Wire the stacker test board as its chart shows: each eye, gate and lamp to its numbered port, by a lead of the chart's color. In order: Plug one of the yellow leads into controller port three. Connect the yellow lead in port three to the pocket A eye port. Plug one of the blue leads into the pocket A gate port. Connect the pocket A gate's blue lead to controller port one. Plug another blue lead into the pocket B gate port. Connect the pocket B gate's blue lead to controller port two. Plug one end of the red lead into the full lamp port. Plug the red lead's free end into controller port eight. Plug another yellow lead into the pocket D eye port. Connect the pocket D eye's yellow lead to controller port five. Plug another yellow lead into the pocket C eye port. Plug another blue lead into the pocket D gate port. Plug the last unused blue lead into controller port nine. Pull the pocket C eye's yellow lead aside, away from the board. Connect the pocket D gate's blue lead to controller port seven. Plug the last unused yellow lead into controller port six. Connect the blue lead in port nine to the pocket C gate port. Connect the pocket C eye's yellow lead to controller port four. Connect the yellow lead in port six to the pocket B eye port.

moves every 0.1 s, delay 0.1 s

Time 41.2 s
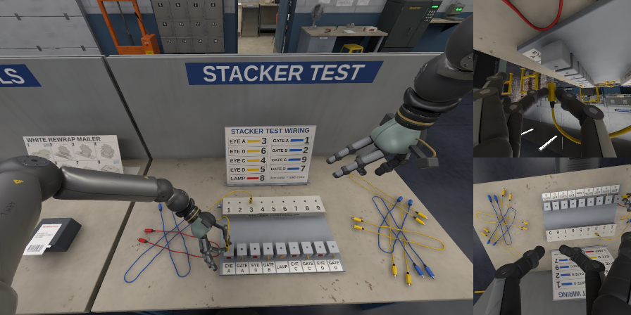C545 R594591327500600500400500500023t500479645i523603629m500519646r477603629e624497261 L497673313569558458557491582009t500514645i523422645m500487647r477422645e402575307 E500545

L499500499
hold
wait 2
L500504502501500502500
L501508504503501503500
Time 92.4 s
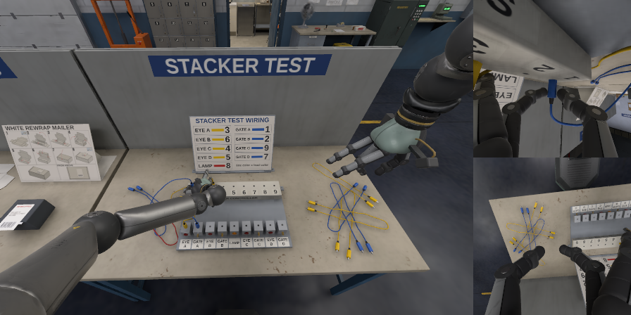C545 R594591327500600500400500500023t500479645i523603629m500519646r477603629e624497261 L455680383444556561427501432017t500518645i523404635m500483646r477404634e422611296 E500545

L502496498499501500500t500501500i500489489m500499500
L506489494496501497500i500488488m500501500
L512482489493500493500
L522480478490500490500i500492492
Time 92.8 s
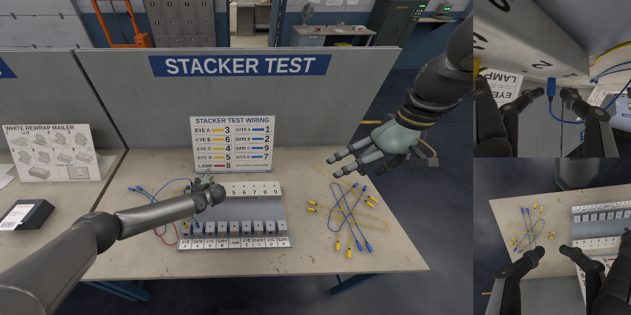C545 R594591326500600500400500500023t500479645i523603629m500519646r477603629e624497260 L456677382445560558427500432025t500522645i523397629m500480646r477398630e420613294 E500545

L530478470489501489500i500494493
L525465476490503490500i500495494
L517452485493506493500
L506449493494510499500i500488489
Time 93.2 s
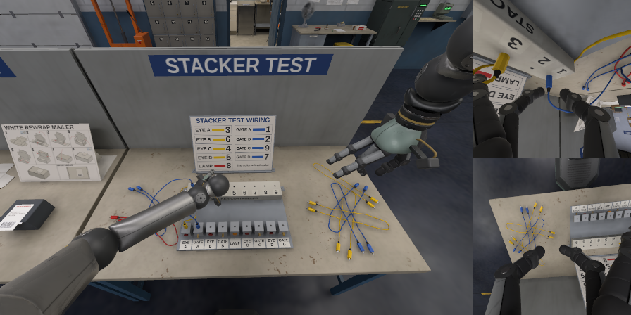C545 R594591326500600500400500500023t500479645i523603629m500519646r477603629e625497259 L463670373451574547429497430024t500522645i523402633m500480647r477398629e422619286 E500545

L495455497492513504500
L485467502491514508500i500497498
L481474505491514509500i500505505
L476481506490514509500i500506506
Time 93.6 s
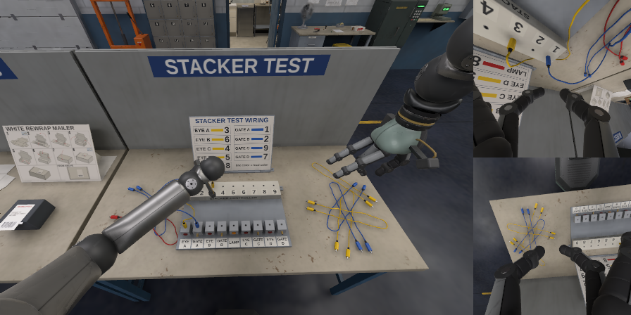C545 R594591327500600500400500500023t500479645i523603629m500519646r477603629e624497262 L460650374455577546417483446024t500522645i523391623m500480647r477398629e420621286 E500545

L473485505490513509500i500505505
L472489503491513509500
L471493503491514509500
L470496504490514509500
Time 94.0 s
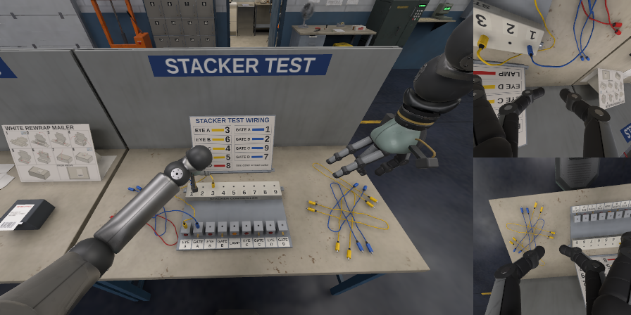C545 R594591327500600500400500500023t500479645i523603629m500519646r477603629e624497261 L449644375454577544412466468024t500522645i523397629m500480647r477398629e418622282 E500545

L468498505490513509500
L468500506490513508500
L468499506490514508500
L469499505490514508500
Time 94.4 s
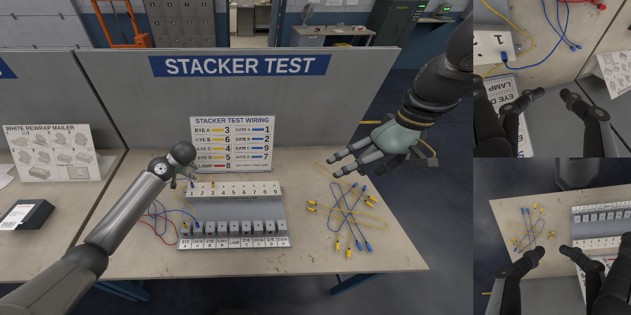C545 R594591327500600500400500500023t500479645i523603629m500519646r477603629e624497261 L435644378453578541413451493024t500522645i523397629m500480647r477398629e416623280 E500545

L469499504490513509500
L469499504490514509500
L469498505490514508500
L469499505490513508500
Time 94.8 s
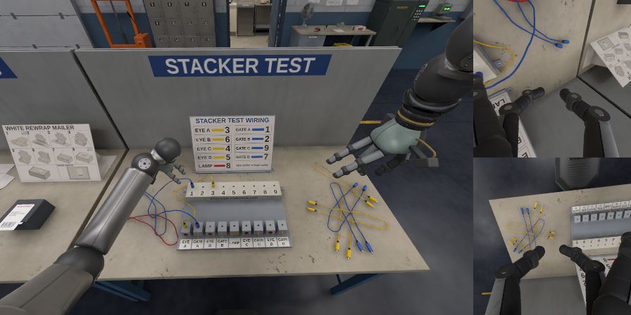C545 R594591327500600500400500500023t500479645i523603629m500519646r477603629e624497261 L423644380452578540420442516024t500522645i523397629m500480647r477398629e414622279 E500545

L469499505490513508500
L468499505489514508500
L469498505489514508500
L469498505490514507500
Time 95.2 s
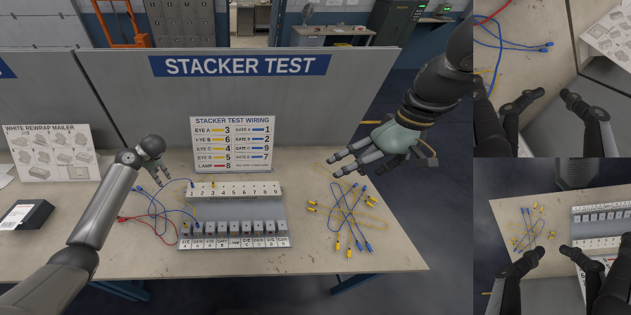C545 R594591327500600500400500500023t500479645i523603629m500519646r477603629e624497261 L408644383450578537435438544024t500522645i523397629m500480647r477398629e411620280 E500545

L468499504490514507500
L469499504489513507500
L470499505489513507500
L469499505489514507500
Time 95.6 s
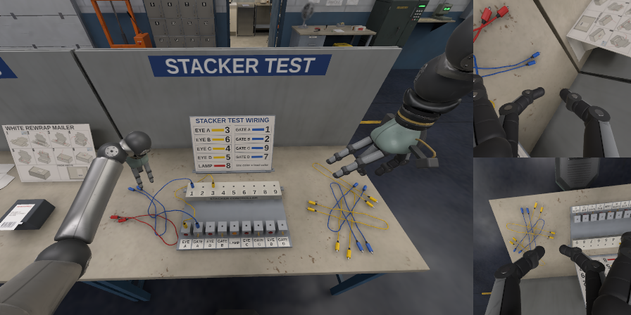C545 R594591327500600500400500500023t500479645i523603629m500519646r477603629e625497261 L395644386449579534453441566024t500522645i523397629m500480647r477398629e407615283 E500545

L468500504489514507500
L470504503490514507500
L473508503489514507500e484483504
L479516503489513507500
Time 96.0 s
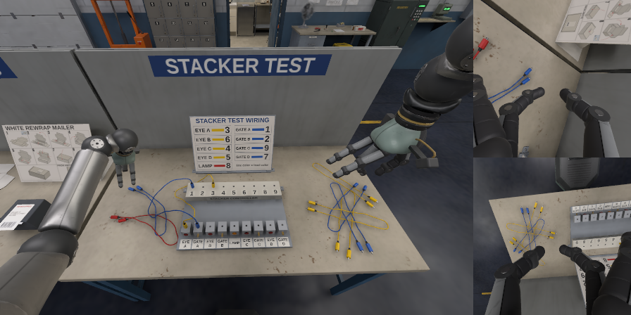C545 R594591327500600500400500500023t500479645i523603629m500519646r477603629e624497261 L383645388448579533473448581024t500522645i523397629m500480647r477398629e402610284 E500545

L486524502489514507500
L492528500489514507500
L497529499489514506500
L499530498489514506500
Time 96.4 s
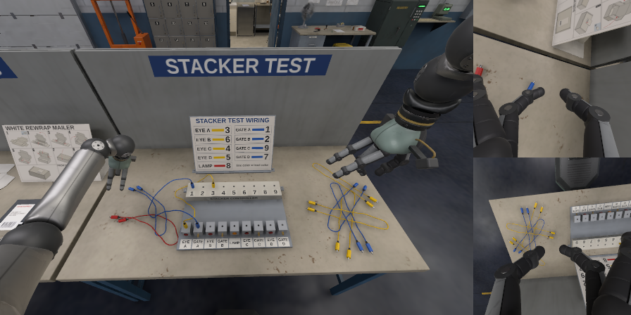C545 R594591327500600500400500500023t500479645i523603629m500519646r477603629e625497261 L376655389446579531496461592024t500522645i523397629m500480647r477398629e397604286 E500545

L500530498489514506500
L500531498488514506500
L501529499488514505500
L501529499489513505500
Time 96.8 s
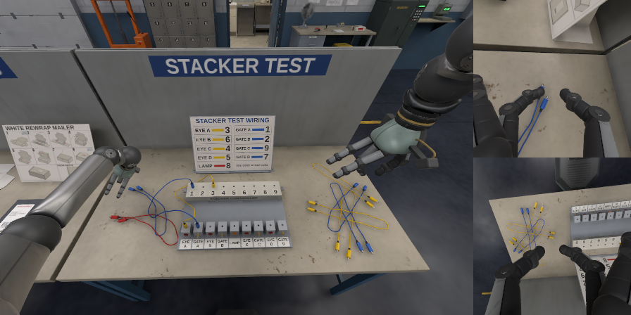C545 R594591327500600500400500500023t500479645i523603629m500519646r477603629e625497261 L376669389445579528519479596024t500522645i523397629m500480647r477398629e397601289 E500545

L501530499490513505500
L501527499493510504500
L500521498495506502500
L500511499
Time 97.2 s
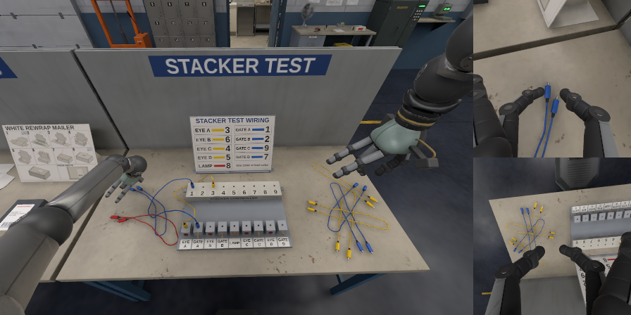C545 R594591327500600500400500500023t500479645i523603629m500519646r477603629e625497261 L376682389444579527537495593024t500522645i523397629m500480647r477398629e401601293 E500545

hold
hold
hold
hold
L500509496500497500500
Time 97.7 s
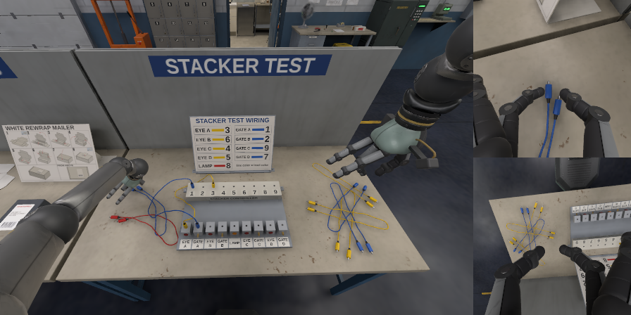C545 R594591326500600500400500500023t500479645i523603629m500519646r477603629e625497261 L376685389445579526539497592024t500522645i523397629m500480647r477398629e403601294 E500545

L500519494500495501500
L501521495500496501500
L501516497501498500500
L500514498
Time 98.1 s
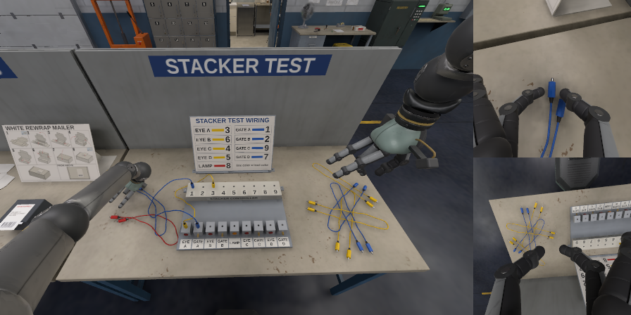C545 R594591327500600500400500500023t500479645i523603629m500519646r477603629e625497261 L376692388443579523535498594024t500522645i523397629m500480647r477398629e408603297 E500545

L500511498e515505507
L501507498e512504504
Le508502503
Lt500498499i500501501m500503499
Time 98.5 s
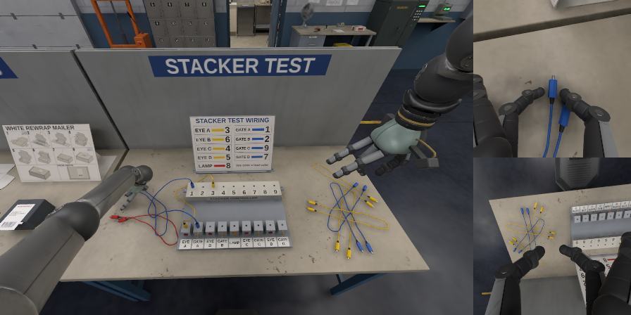C545 R594591327500600500400500500023t500479645i523603629m500519646r477603629e624497261 L376696388443579523534497594024t500521645i523397629m500480646r477398629e412604298 E500545

Lt500495499i500504503m500508498r500504504
Lt500491497i500506505m500513496r500506505
Lt500491497i500506505m500512496
Lt500502501i500497497m500494502r500500499
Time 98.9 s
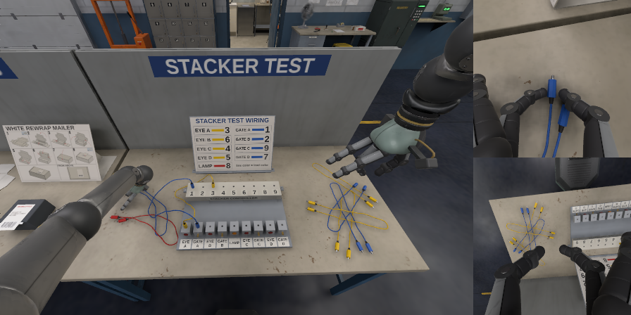C545 R594591327500600500400500500023t500479645i523603629m500519646r477603629e624497261 L376696388443579523534497594012t500518644i523401632m500488644r477397629e413604298 E500545

Lt500505502m500490503r500501500
Lt500502501i500495496m500497502
Lt500495499i500501501m500511497r500502502
Lt500489496i500506505m500521492r500504504
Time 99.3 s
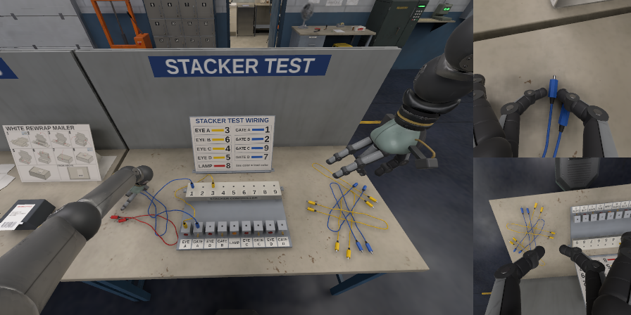C545 R594591327500600500400500500023t500479645i523603629m500519646r477603629e624497261 L376696388443579523534497594016t500518644i523398630m500484645r477397628e413604299 E500545

Lt500486495i500506505m500523490r500506505
Lt500485494i500506505
Li500506505
Li500507505r500506505
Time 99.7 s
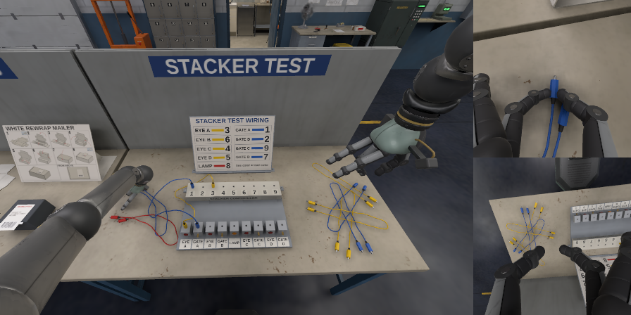C545 R594591327500600500400500500023t500479645i523603629m500519646r477603629e624497261 L376696388443579523534497594008t500516643i523404635m500491644r477398629e413604299 E500545

Li500507505r500506505
Li500506504
Li500506503
L500502497
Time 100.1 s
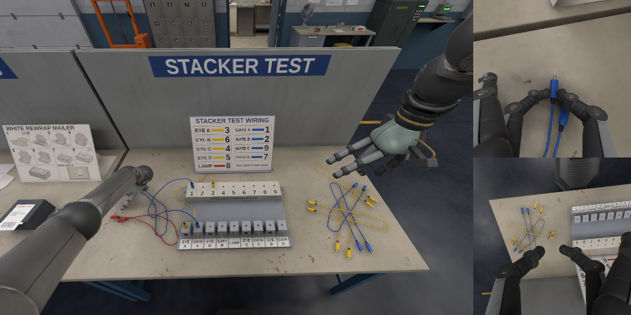C545 R594591327500600500400500500023t500479645i523603629m500519646r477603629e624497261 L376696388443579523534497594008t500516643i523411640m500491644r477398629e413604299 E500545

hold
Li500505502r500506505
Li500506503
hold
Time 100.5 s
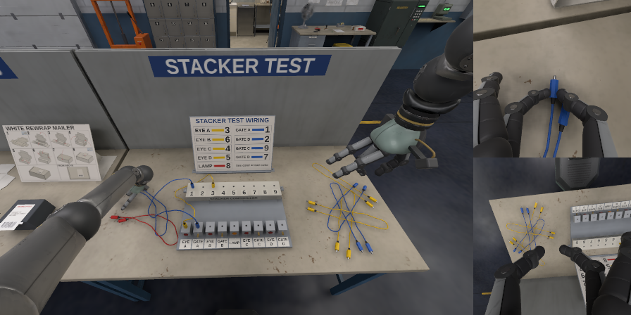C545 R594591327500600500400500500023t500479645i523603629m500519646r477603629e624497261 L376696388443579523534497594008t500516643i523417643m500491644r477398629e413604298 E500545

hold
L501492497503498496500
L503481496506497492500
L504472494509496489500i500501500r500506505
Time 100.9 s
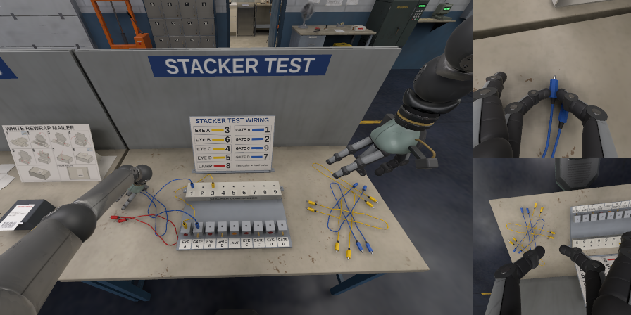C545 R594591327500600500400500500023t500479645i523603629m500519646r477603629e624497261 L377694387445580524532494594008t500516643i523421645m500490644r477402632e410604297 E500545

L507467493511495486500r500507505
L511465492511494485500
L514465491510494485500r500507504
L515466491509494484500r500507504e487506480
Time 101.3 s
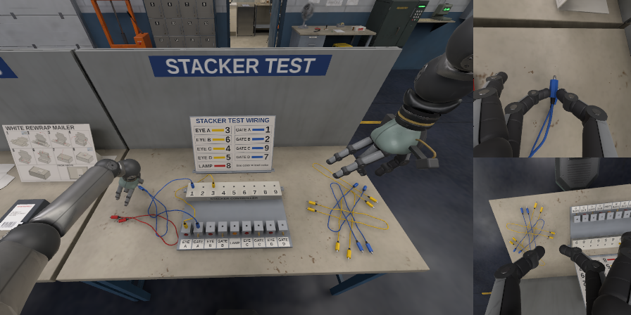C545 R594591326500600500400500500023t500479645i523603629m500519646r477603629e625497261 L381681385460586533522474594008t500516643i523422645m500490644r477409637e396604285 E500545

L516465492509493483500r500507504
L517464491508493483500
L517464490507494484500r500505503
L518464490506494483500r500505503
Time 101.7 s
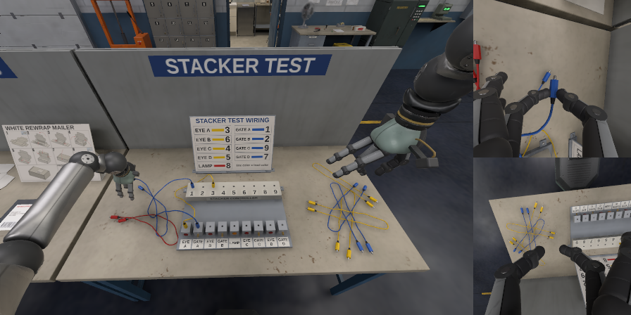C545 R594591327500600500400500500023t500479645i523603629m500519646r477603629e625497261 L389664381479589542502458591008t500516643i523422645m500490644r477416642e391607275 E500545

L519463489506493482500
L523465488506493482500r500505502
L526469486505494482500e490493494
L533478483503494482500e481487488
